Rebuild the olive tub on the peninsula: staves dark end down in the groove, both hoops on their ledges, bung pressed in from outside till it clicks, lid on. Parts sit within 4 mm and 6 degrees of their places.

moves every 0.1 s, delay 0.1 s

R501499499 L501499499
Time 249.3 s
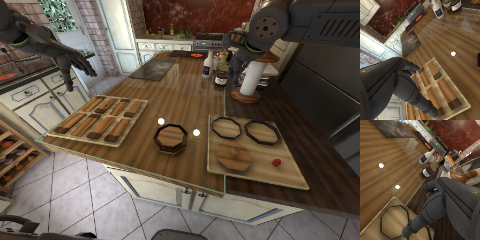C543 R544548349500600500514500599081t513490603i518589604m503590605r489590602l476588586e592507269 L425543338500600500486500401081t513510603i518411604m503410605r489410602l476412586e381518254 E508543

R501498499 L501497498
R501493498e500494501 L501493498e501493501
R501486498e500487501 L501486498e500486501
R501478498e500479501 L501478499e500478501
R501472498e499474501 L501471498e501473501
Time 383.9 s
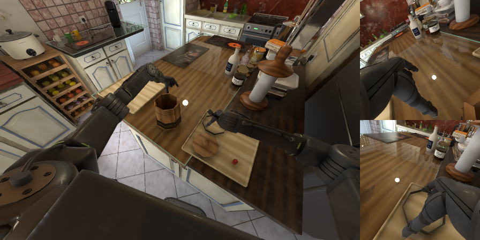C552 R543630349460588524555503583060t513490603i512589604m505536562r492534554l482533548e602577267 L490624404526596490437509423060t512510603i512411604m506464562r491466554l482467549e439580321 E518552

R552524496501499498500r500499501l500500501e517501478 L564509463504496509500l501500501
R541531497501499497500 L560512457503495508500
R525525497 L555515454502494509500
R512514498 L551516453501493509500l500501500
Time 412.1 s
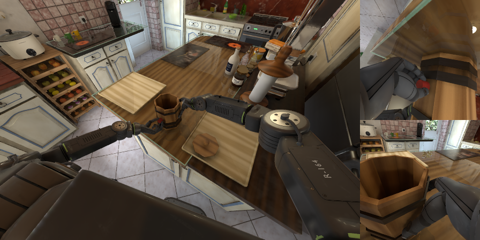C552 R496630368443582492486500599081t512489603i518594602m505590605r492534556l482533550e565569291 L470635351565490575442430541013t512474604i520449605m504447605r491464547l482465543e388591272 E518552

Ri505485505
R498500496i505484505
R499500497 L502498501
R501500499i505484505 L501499500
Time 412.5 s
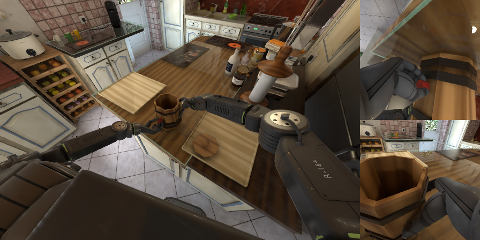C552 R496630369443582492486500599081t512489603i519592603m505590605r492534556l482533550e565569291 L470635351565490575442430541013t512474604i520449605m504447605r491464547l482465543e388591272 E518552

R503500501501497499500i504484505 L501499499
R505499502 L500499498
R506499502500497500500i502487503 L500499497
R506499502 L500499497
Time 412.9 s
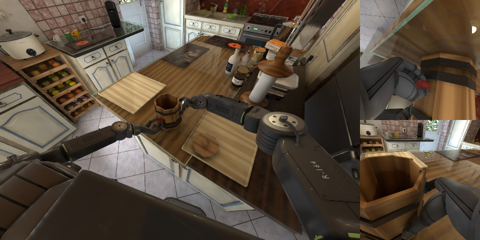C552 R498630370444582491485500599081t512489603i523585606m505590605r492534556l482533550e565571291 L470635350565490576442430541014t512474604i520449605m504447605r491464547l482465543e388591272 E518552

R505500501500498500500i500492502 L500499497t503473488m500514494
Ri500496501 L500499497t502480493i498509497m501510496
Ri500499500
Ri500501500
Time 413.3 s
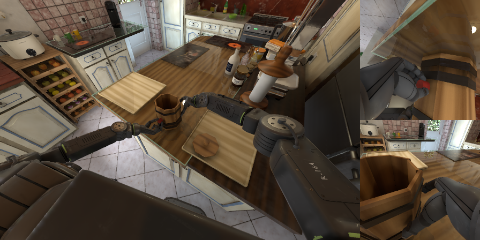C552 R499631371444582490483500599081t512489603i523580607m505590605r492534556l482533550e564573290 L470635350565490576442430540014t513474604i520448605m505446605r491464547l482465543e387591271 E518552

Ri499503499
R501499497i499505499
R513498494501500498500i498506498 L501499499
R530496490503499495500t500505502i498505499m500498500 L501499500t501481493i499508497m499509496
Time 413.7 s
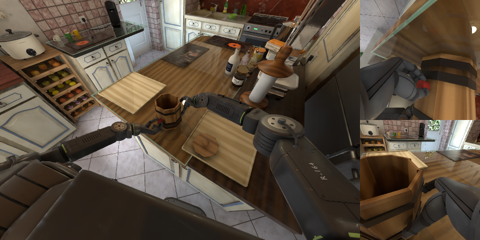C552 R499631371444582490483500598081t512489603i522582606m505590605r492534556l482533550e564573290 L470635350565490575442430540015t513474604i519448605m506446605r491464547l482465543e387591271 E518552

R542494482504498492500t500512502i498504499m500493500 Lt500491498i500504499m500504499
R545493471505498491500t500516501m500488500 Lt500501500i500499500m501500500
R542493461505498491500t500510500m500488500 Lm500499500
R537494453504498491500i500501500m500488500 L501499499t500501500i499498500m500498500
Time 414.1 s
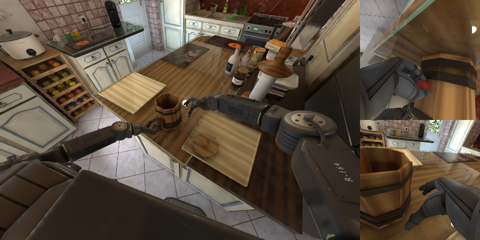C552 R512629365451587494481496598070t512501605i520587605m505581605r492534556l482533550e576567288 L470635350565490575442430541017t512476605i520447605m506445606r491464547l482465543e387591271 E518552

R532495447503497491500t500502499m500490500 L498499495t500502500i500498500m500498500
R528495444503497491500t500502498m500495500 L494498489t500504500i500496500m500497500
R526496443504497491500t500498500i500499501m500499500 L486497483t500509500i500490500m500492500r500501504l501502502
R524496443505498491500t501508500i500493501m500495499r500500499l500500499 L477495479t500509500i500490500m499492500r500501503l500501502
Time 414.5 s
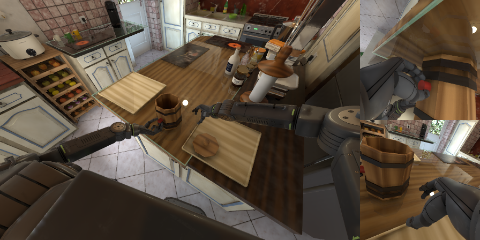C552 R523628349461592497478494597060t512506605i520586605m505570605r492534556l482533550e592557282 L469634349565490575442430541024t512479605i520444605m506442606r491464547l482465543e387591270 E518552

R521499443505498491500t500502500i500498500m500498500r499500500l500500501 L470493480r500502506l500501504e488489473
R519501444505498491500i500495499r499500500l500500501 L465490485r500500503l500501503e489489473
R517508449504497492500t500501499i500491499r500500501 L464489492500500500500r500500503e492492476
R514515456503498492500i500489500r501500500 L466488498r500500502l500500501e495496481
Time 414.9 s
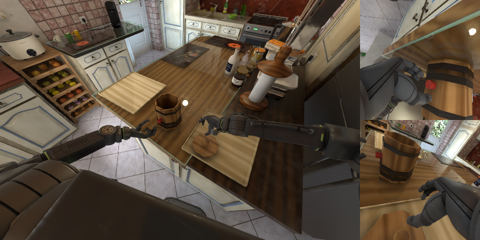C552 R530628332471596502475490596053t513508605i520580605m505568605r491534556l482533550e606561270 L459632343565490575442430541039t512487605i520435605m505435606r492466553l482467547e383587263 E518552

R510515469502498494500t500505500i500499501m500498500l500500499 L475491501r500501502l500500501e498499487
Rt501517498i500495500m500492498r500500498l500500498 Lr500500502l500500501e500501493
Rt500499500i500497500m500501500r499500500l500500499 Lr500500501l501500501
Ri500498499 L499498500l501500501
